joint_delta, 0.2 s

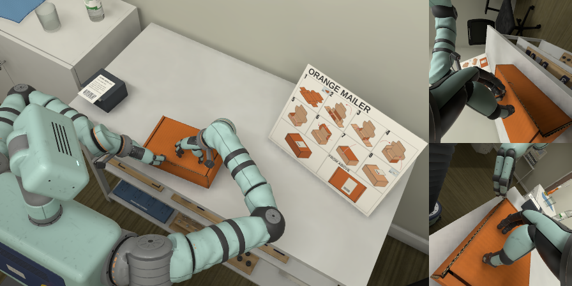R joints 67 54 -53 99 120 -76 -21, 495 -101 842, 0 0 -100, -5 100 0, 54, tips 13 6 104, 19 73 105, 3 72 105. L joints 75 47 -70 132 53 -73 28, 432 -8 873, 59 1 -81, -2 100 0, 33, tips 12 -16 104, 18 -62 105, 3 -62 105. Torso joints 177. Base. Camera -96 -485 1989, 49 25 -84, 45 -89 0

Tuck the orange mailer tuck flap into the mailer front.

R496497498498494502496499t500500500i499500500m500500500 L500500500499501501499501t500500500i500500500m501499500 B500500500
